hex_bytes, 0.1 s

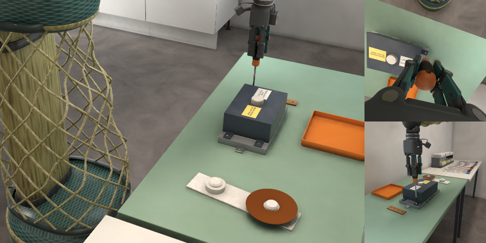R 261 669 1473, 1 100 0, 40 -1 92, 31. Camera 1701, 2 54 84, 100 -3 0

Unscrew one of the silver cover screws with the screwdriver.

800800800800800800CF8
